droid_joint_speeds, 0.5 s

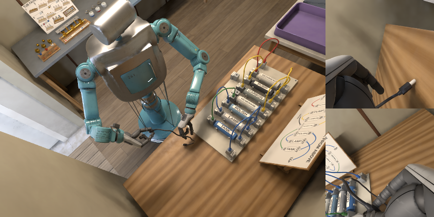R joints 40 29 -13 109 72 -83 78, 497 -114 309, -17 93 -34, 88 -2 -48, 3, tips 16 34 124, 16 58 126, 7 45 63. L joints 39 31 -53 96 48 -34 -46, 539 57 84, 61 -10 -79, -11 97 -21, 18, tips 15 -24 124, 15 -70 125, 7 -43 74. Torso joints 361. Base. Camera 896 -84 1147, -49 9 -87, 50 84 -20

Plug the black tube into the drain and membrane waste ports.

[0.00, 0.00, 0.00, 0.00, 0.00, 0.00, 0.00, 1.00, 0.000, 0.000, 0.000, 0.000, 0.000, 0.000, 0.000, 0.000, 0.000, 0.00, -0.31, 0.11, -0.21, -0.16, -0.27, 0.44, 0.81, 0.000, 0.000, 0.000, 0.000, 0.000, 0.000, 0.000, 0.000, 0.000, 0.000, 0.000, 0.000, 0.000]
